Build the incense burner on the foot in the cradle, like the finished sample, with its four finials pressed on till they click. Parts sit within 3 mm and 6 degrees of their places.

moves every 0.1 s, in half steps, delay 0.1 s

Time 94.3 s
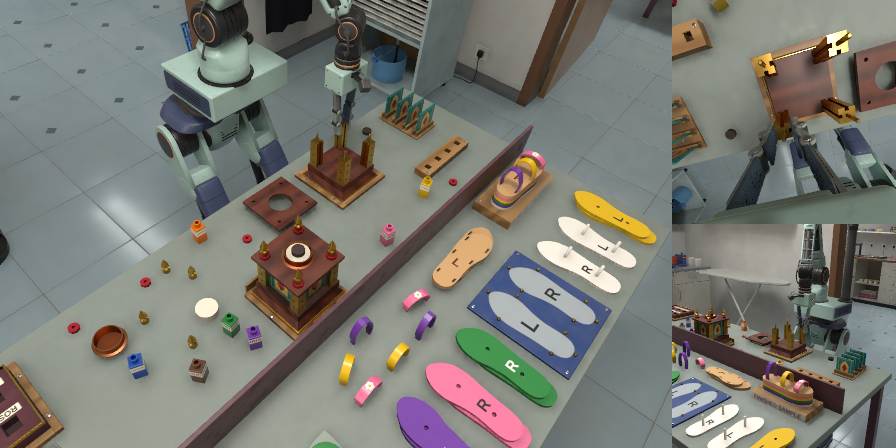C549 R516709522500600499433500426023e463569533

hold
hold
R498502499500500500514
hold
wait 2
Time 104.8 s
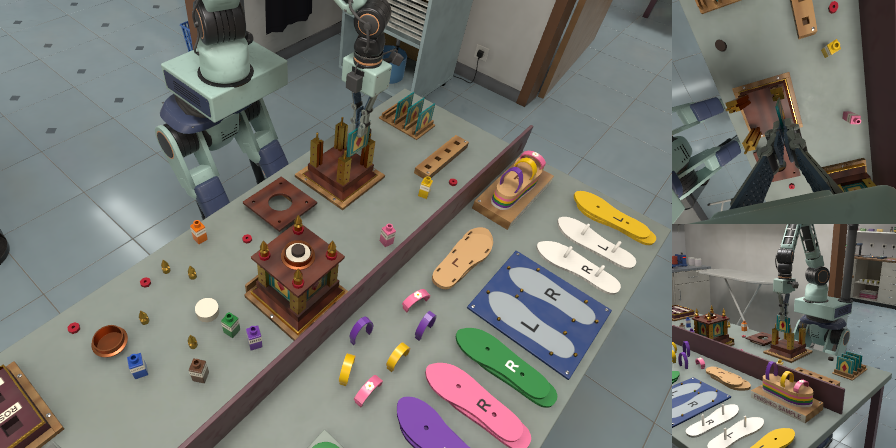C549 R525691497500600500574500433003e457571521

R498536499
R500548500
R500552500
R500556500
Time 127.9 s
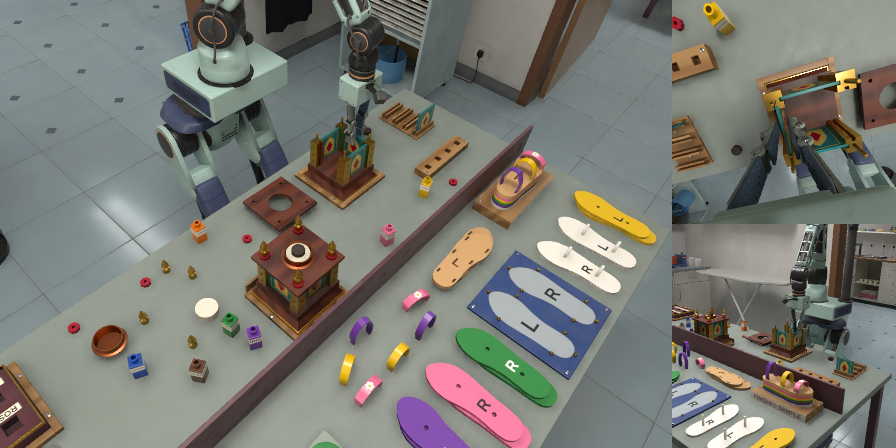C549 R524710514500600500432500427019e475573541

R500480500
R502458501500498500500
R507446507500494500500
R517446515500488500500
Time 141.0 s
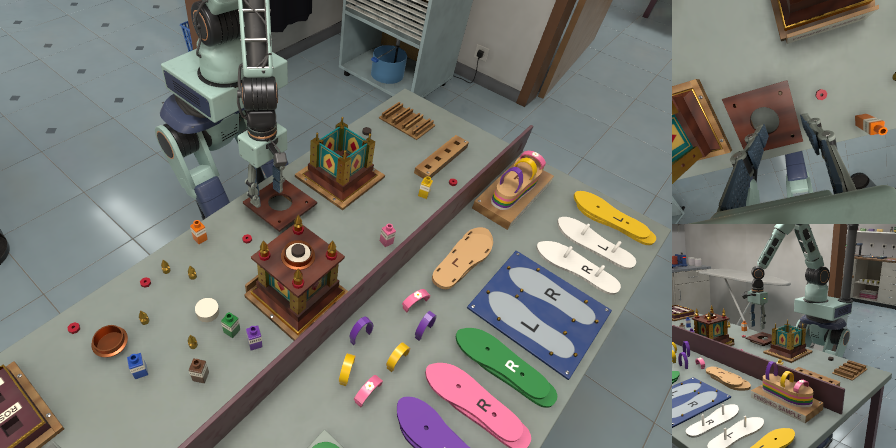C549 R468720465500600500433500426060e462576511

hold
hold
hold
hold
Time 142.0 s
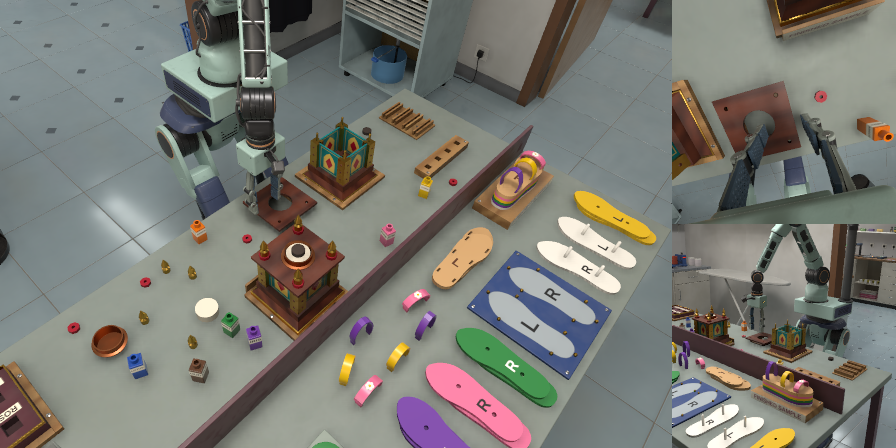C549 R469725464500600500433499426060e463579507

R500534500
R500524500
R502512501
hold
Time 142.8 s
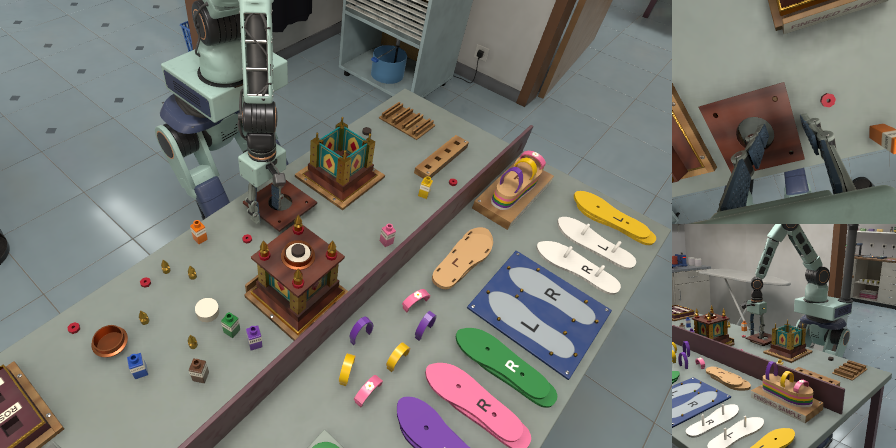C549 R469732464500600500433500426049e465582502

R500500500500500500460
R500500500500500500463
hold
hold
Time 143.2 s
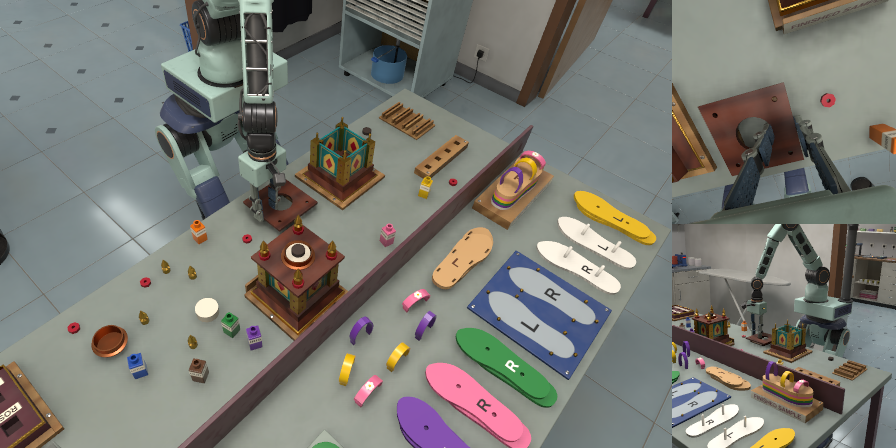C549 R469732464500600500433500426036e465582502

hold
R500482500
R500462500
R502440501
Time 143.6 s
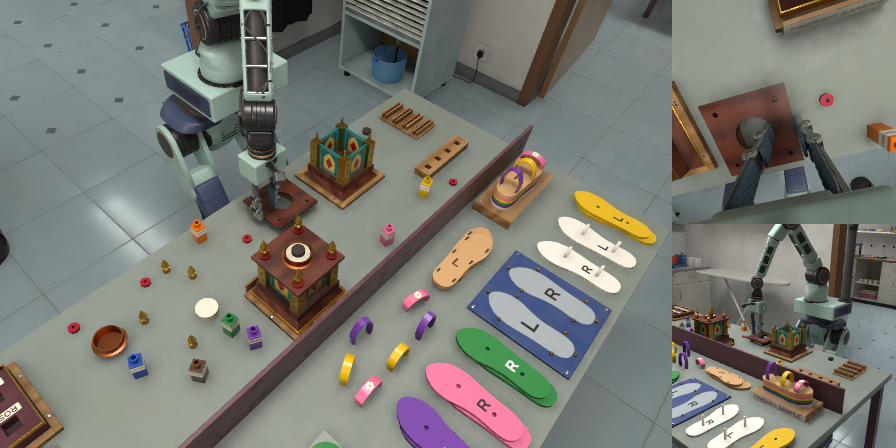C549 R469728464500600500433499426036e464580505

R503422502
R507408507
R513404513
R525408520
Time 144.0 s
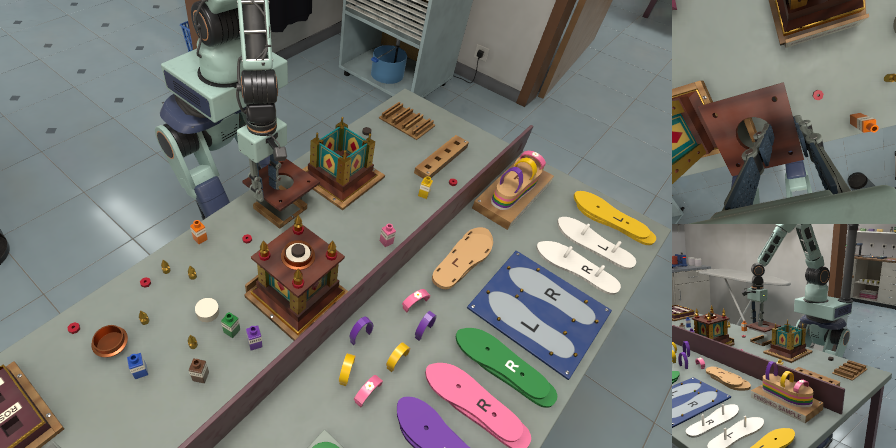C549 R471709466500600499433499426036e458571521

R536414529
R549428539
R561444549
R571462557
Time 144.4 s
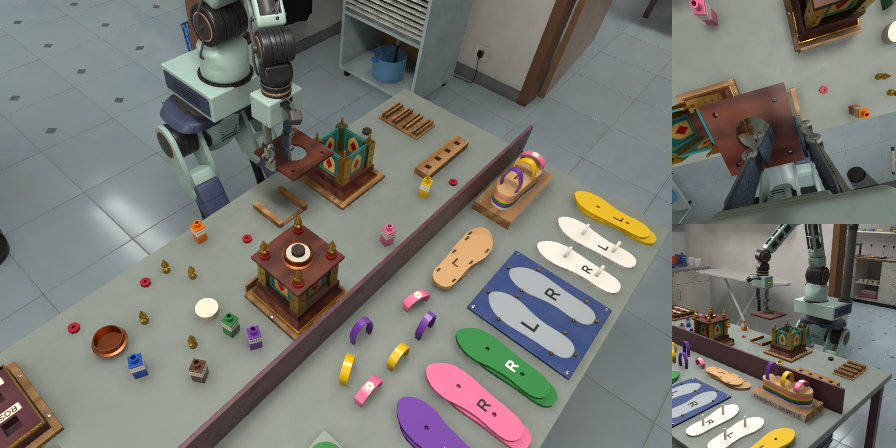C549 R481692474499600499432499426036e450566534

R574478559
R576490563
R576500563
R574508559
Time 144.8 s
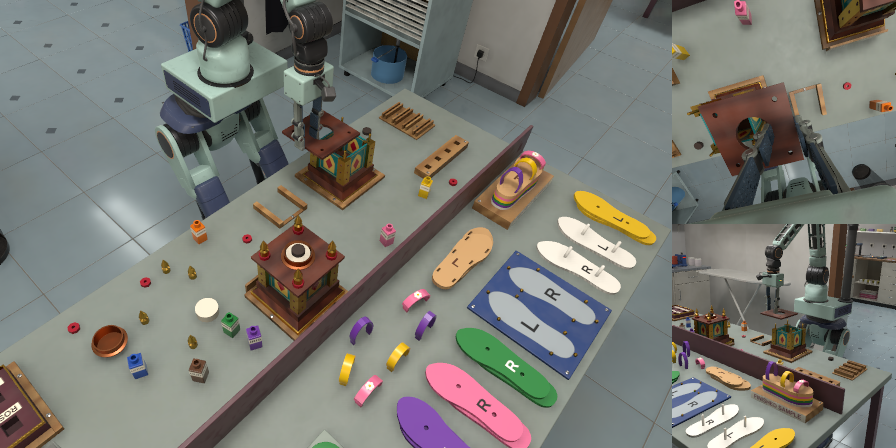C549 R497690487499600499432498426036e451565539

R568516553
R547524538
R524526519
R507516507
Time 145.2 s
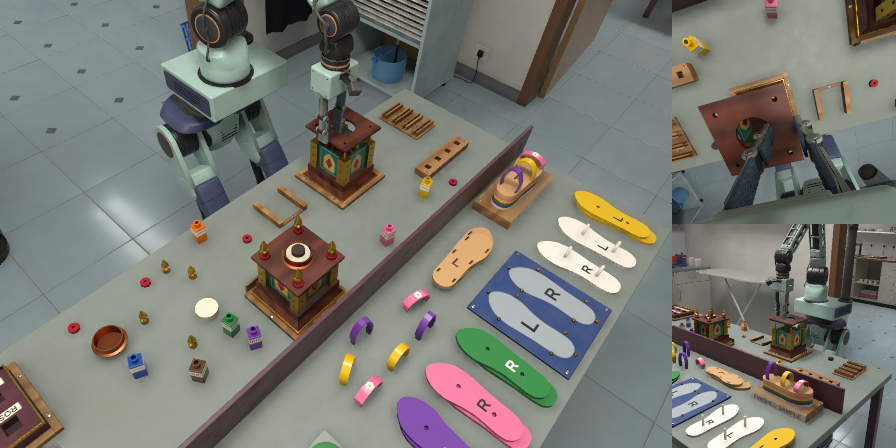C549 R508694496499600499432499426036e457567538

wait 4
R500500500
hold
hold
R498508499
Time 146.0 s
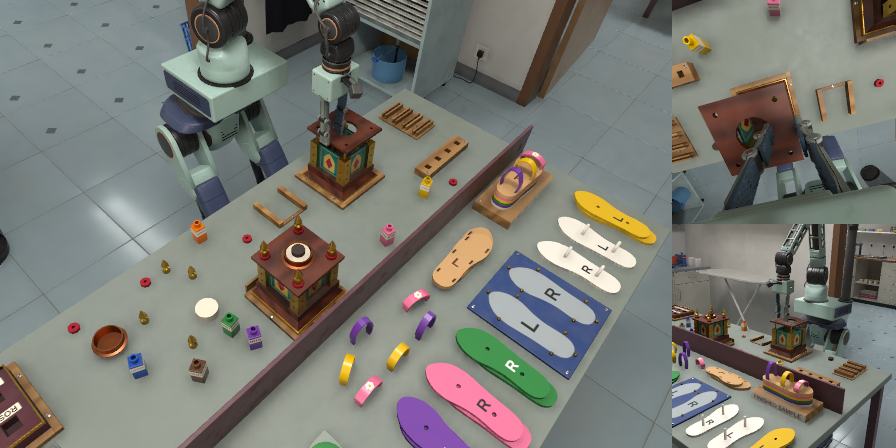C549 R508695496500600499433499426036e457567538

R497514498
R498516499
R500514500
R500508500
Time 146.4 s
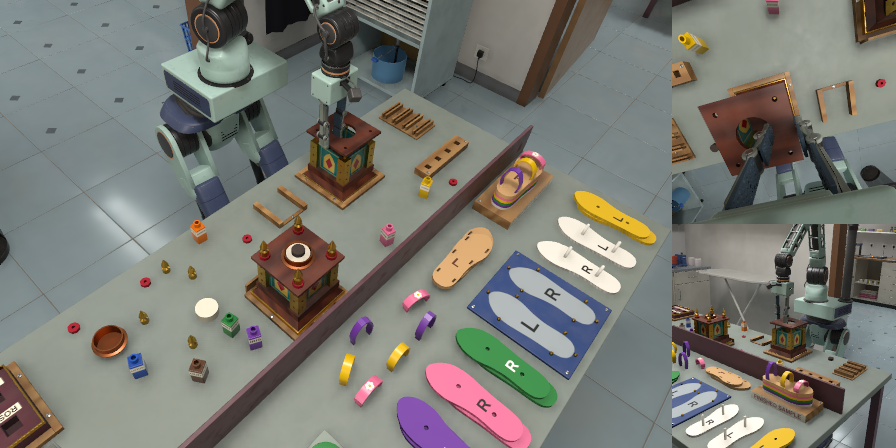C549 R508698496500600499433499426036e459567537

hold
hold
R500510500
R500520500
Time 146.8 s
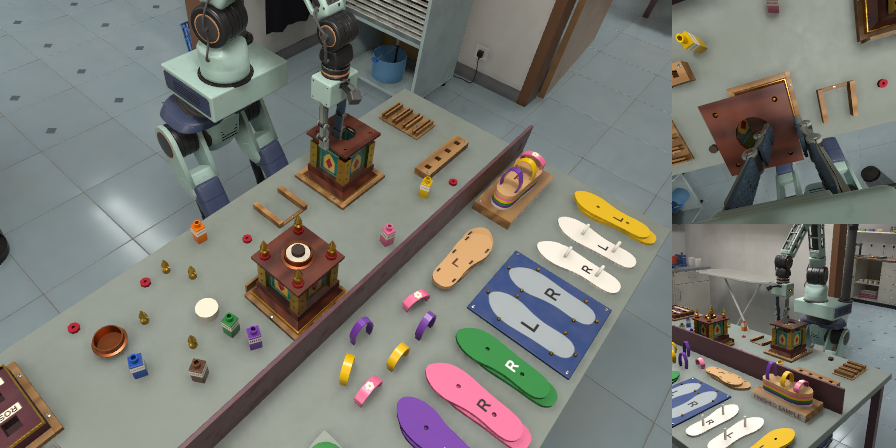C549 R508699496500600499433499426036e460568536

R500524500
R500522500
R500512500
R500502500
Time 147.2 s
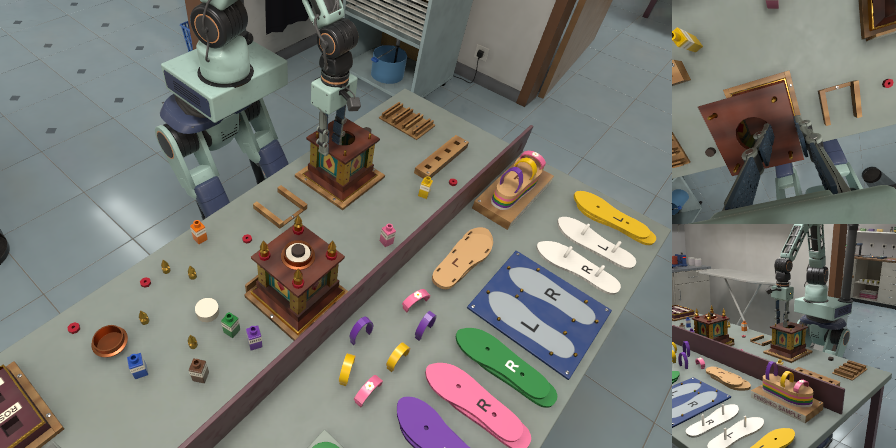C549 R508704496499600500433499426036e463569535

hold
hold
R500500500500500500520
hold
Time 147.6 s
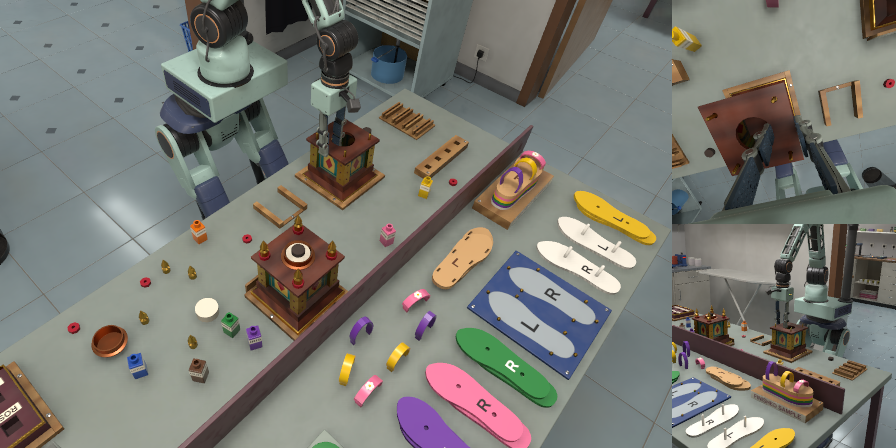C549 R508704496499600500433499426038e463569534

hold
hold
hold
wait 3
R500480500
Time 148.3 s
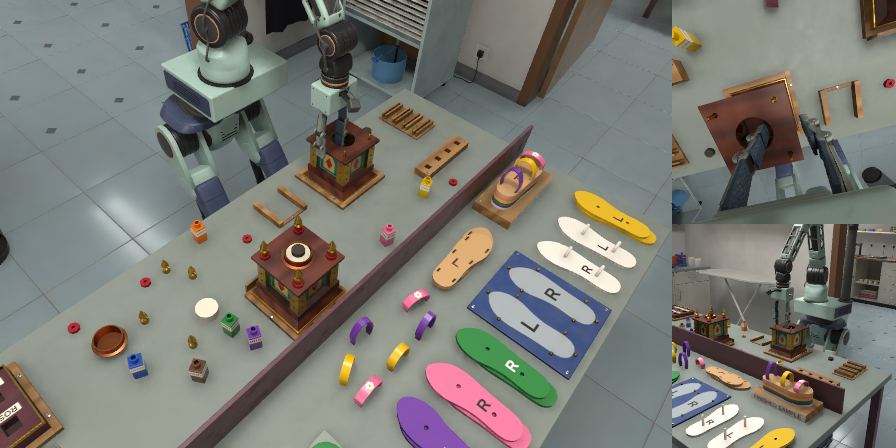C549 R508704496499600500433499426056e463569534

R504460500500500500481
R522446502
R544446505
R571464506
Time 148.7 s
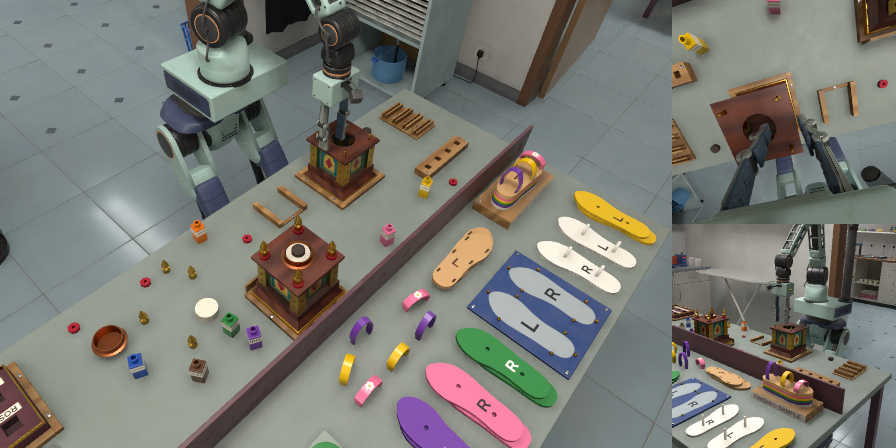C549 R511695496500600499433499426037e459567537

R594484508e553516497
R601504510e570526493
R601514510e572530490
R600520509e573534488
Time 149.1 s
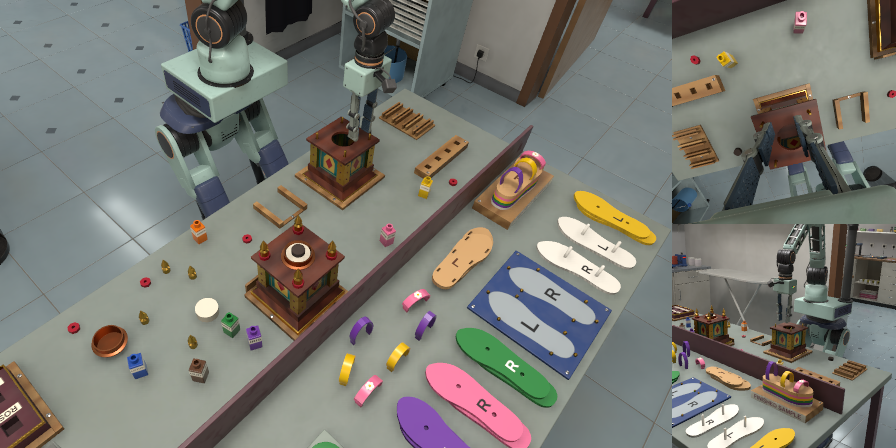C549 R531692498499600499433499426037e473573536

R600526509e572538490
R601530510e572544490
R598530508e569548491
R598532508e568554492
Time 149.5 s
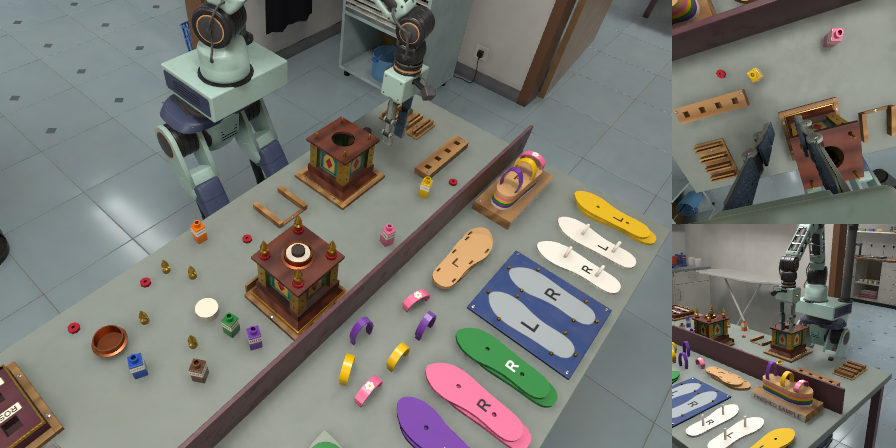C549 R553698500498600499433499426037e489583534

R597534510e567558494
R595536509e564564495
R595540506e564572495
R592544507
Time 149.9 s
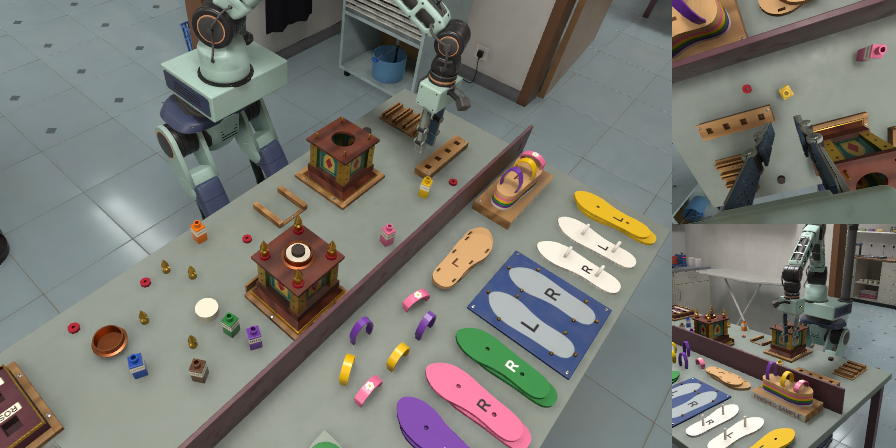C549 R574705502498600499432499426037e505598532

R591550509
R577560507
R559566503500500496500
R537556501
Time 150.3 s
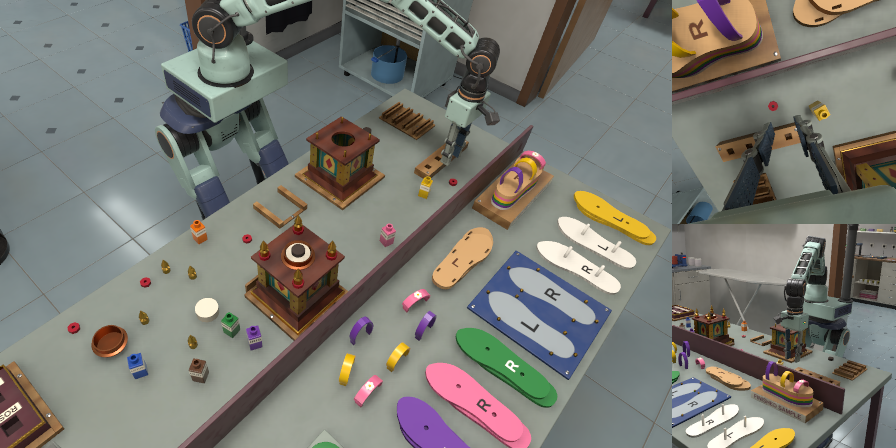C549 R592717503498600499433499426037e517618531

R514540499
R503522499
hold
hold
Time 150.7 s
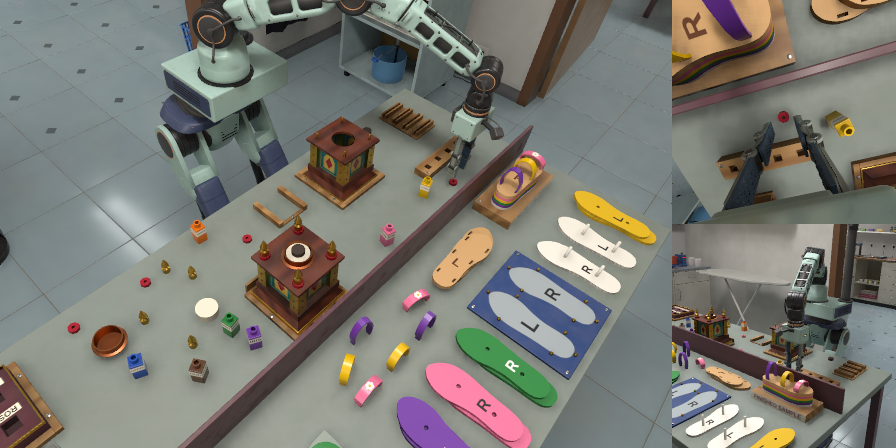C549 R596725504500600500433500426037e518622530

hold
hold
hold
hold
R503512499500496500500
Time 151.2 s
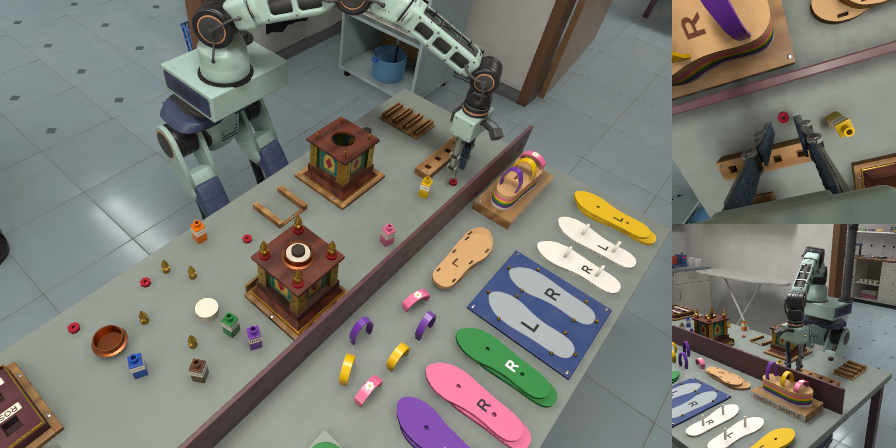C549 R596725503500600500433500426037e518621530

R504526498500492500500
R503540499
R503542499500496500500
R500534500
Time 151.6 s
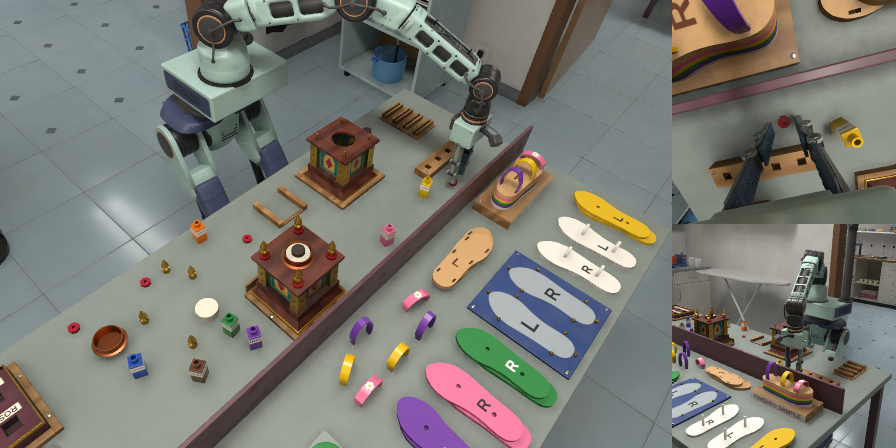C549 R596732503500600500436500423037e520627529

R500522500
R500512500
R500504500
hold
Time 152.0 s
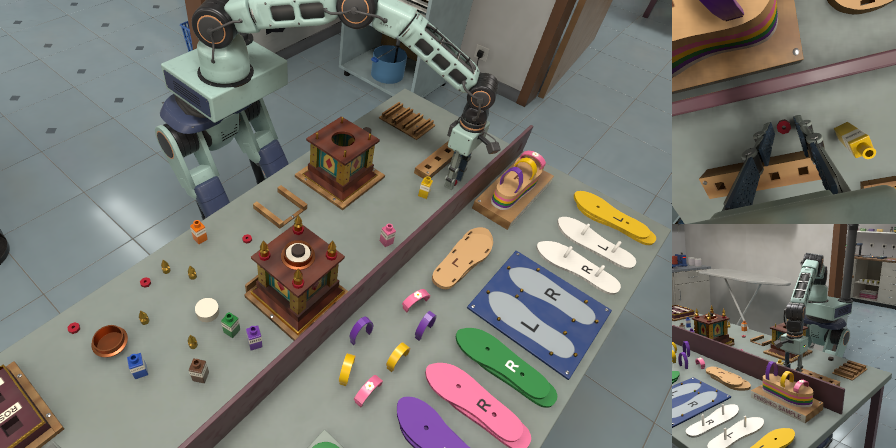C549 R596736503500600500436500423037e521629529

R500498500500500500463
R500500500
hold
hold
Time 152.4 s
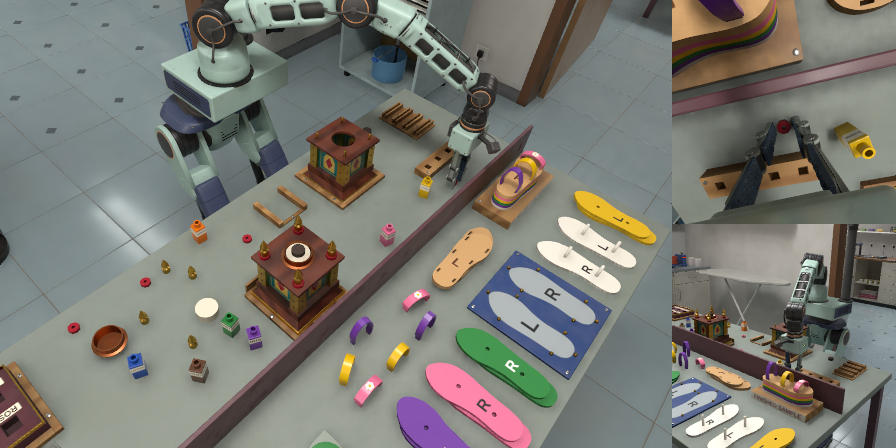C549 R596735503500600500436500423022e521628529

hold
hold
hold
hold
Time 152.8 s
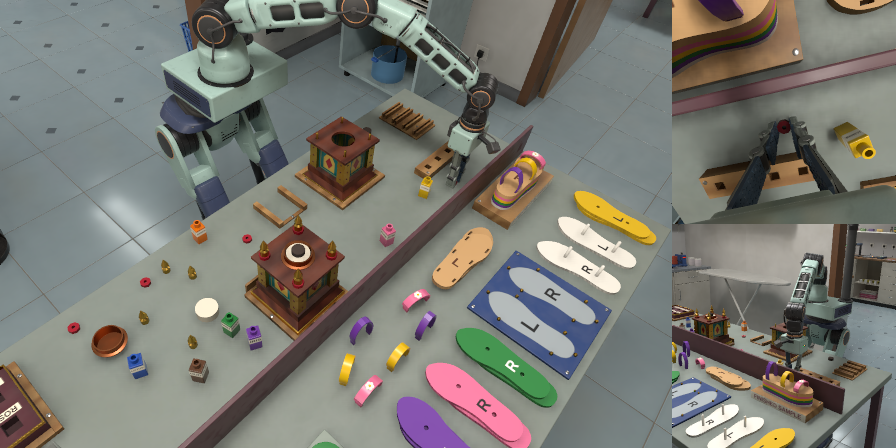C549 R596735503500600500436500423021e520628529

R500482500
R499458502
R492432502
R484418504
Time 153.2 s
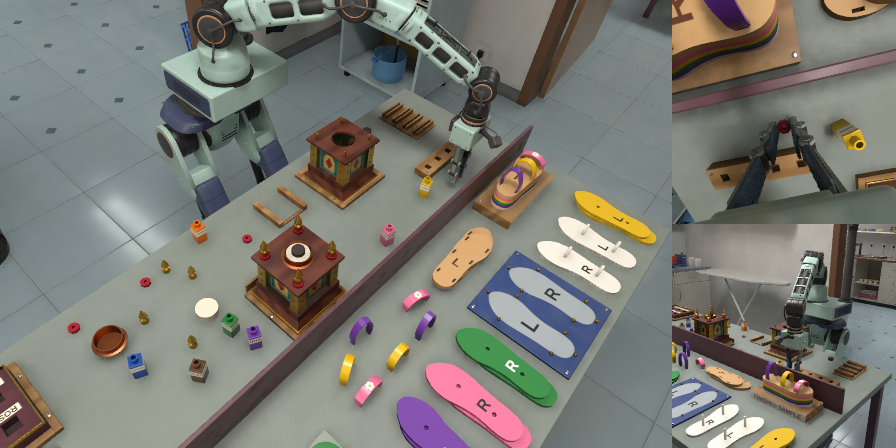C549 R596727503500600499436500423021e519622530

R470412507
R456416511
R438424514
R427436516
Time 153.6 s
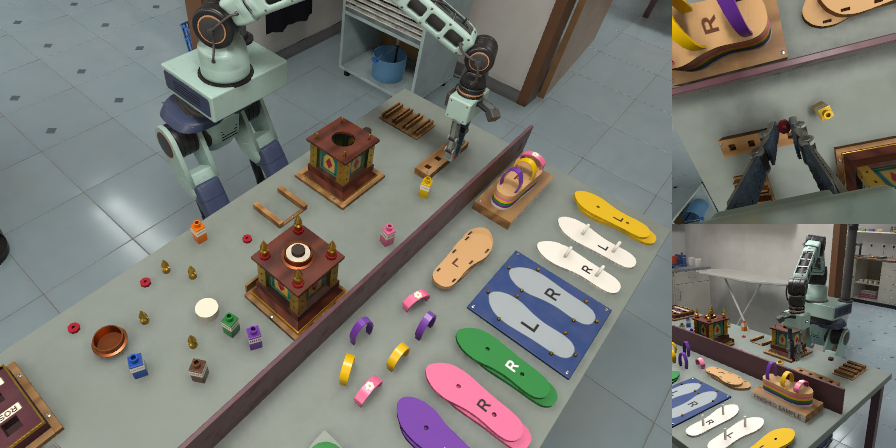C549 R586709506501600499436500423021e509603533

R419450518
R413458520
R409464522
R408468521
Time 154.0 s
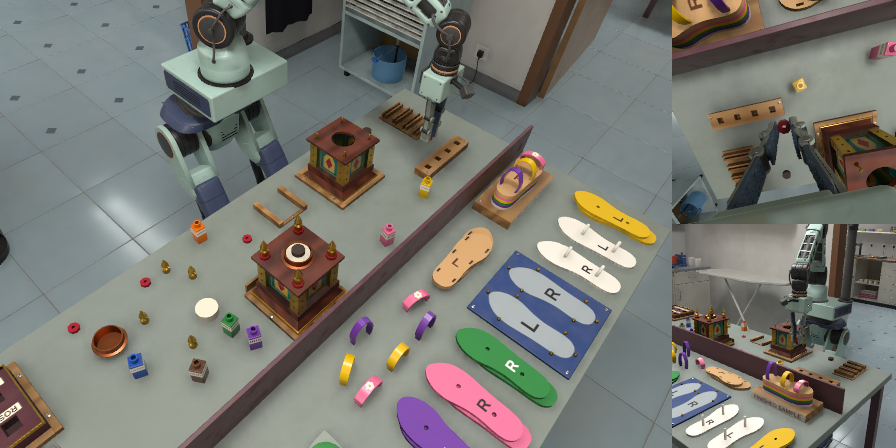C549 R567699510501600499436500423021e494586537

R408474521
R408478521
R405480522
R403480520
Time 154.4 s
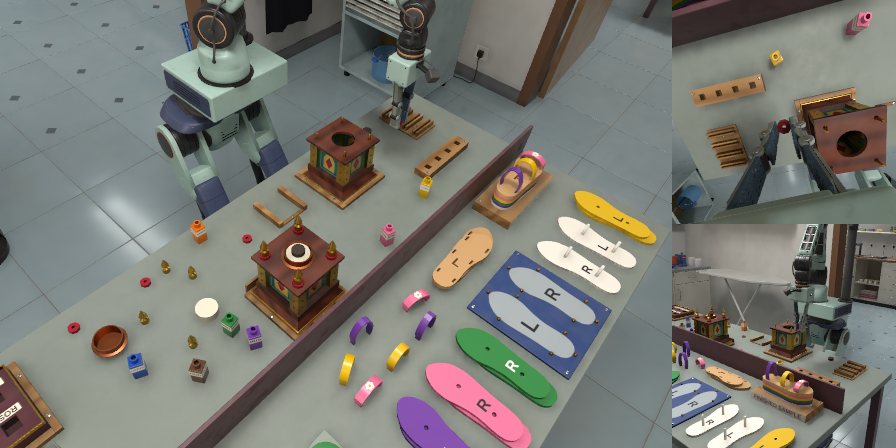C549 R546694515501600500436500423021e478574540

R403482520
R405486522
R410492520
R417496517
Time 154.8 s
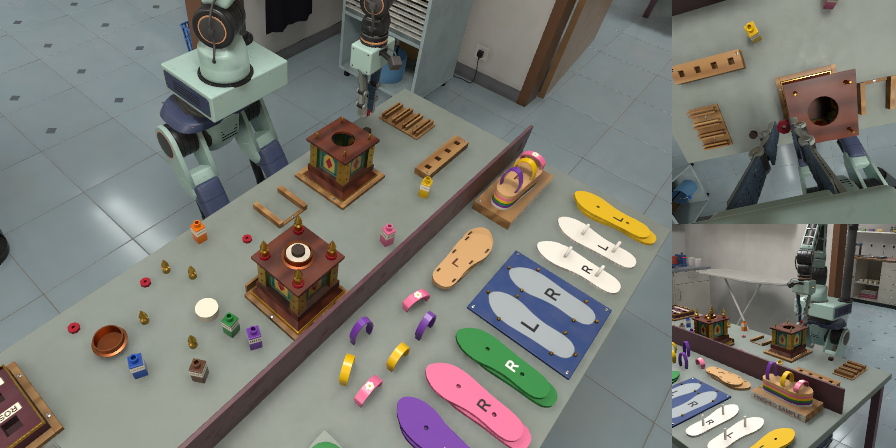C549 R526690520501600500436500423021e460567544

R438500514
R460506511
R482506506
R495502501
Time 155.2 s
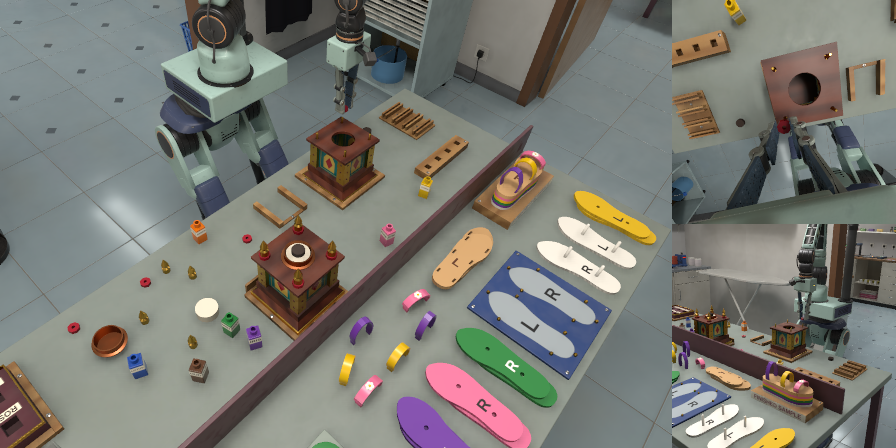C549 R516691522500600500436500423021e452565545

hold
hold
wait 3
R502516497
R505530496
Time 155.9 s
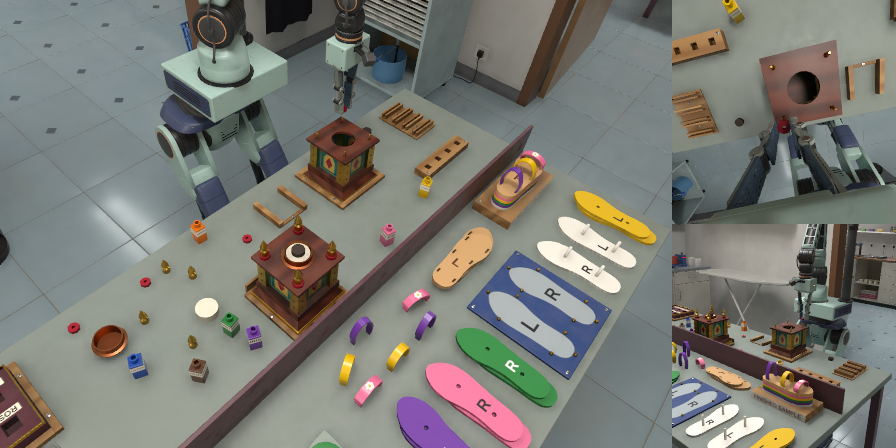C549 R516691522500600500436500423021e453565545

R504532498
R500524500
R500512500
R500504500
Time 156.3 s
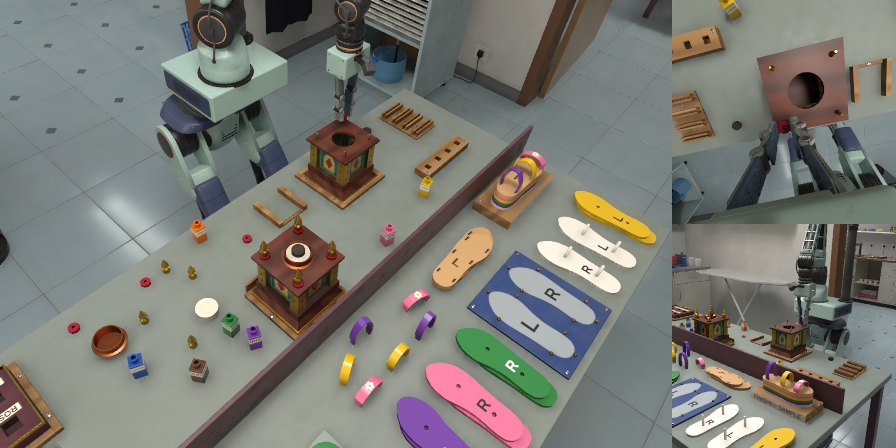C549 R516698521500600500436500423021e458566544

hold
R500500500
R500502500
R500512500
R500522500
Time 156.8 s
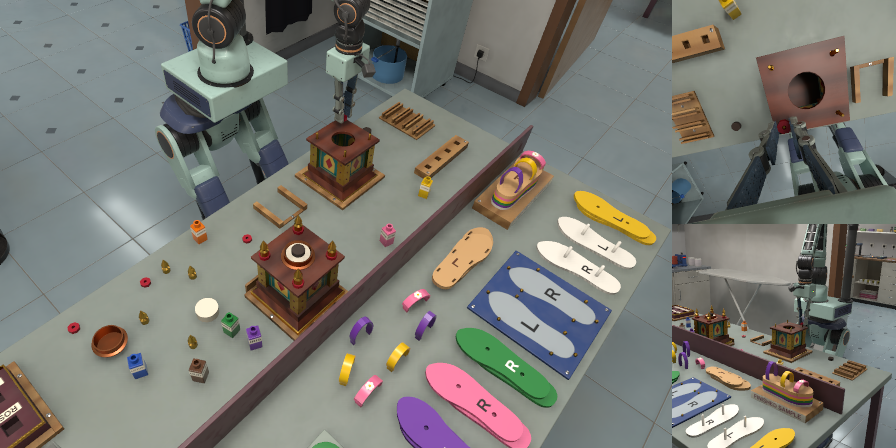C549 R516698521500600500436500423021e458566544

R500518500
hold
hold
R501502498500500500513
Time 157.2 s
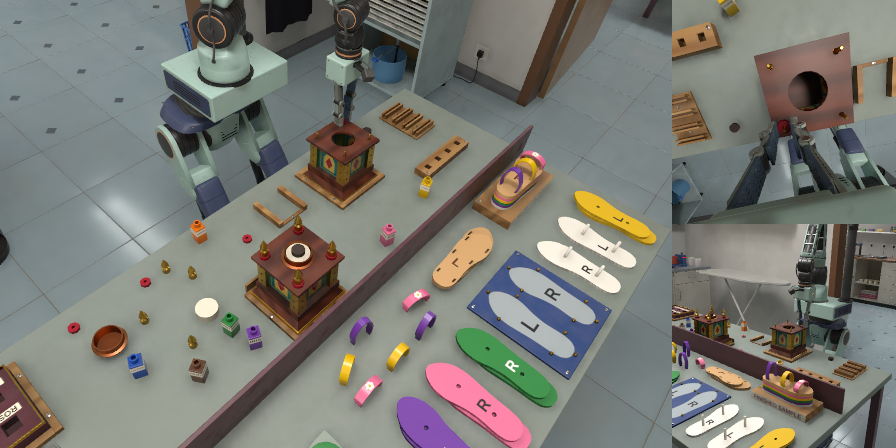C549 R516701521500600500436500423021e460567544

hold
R500500500
hold
hold
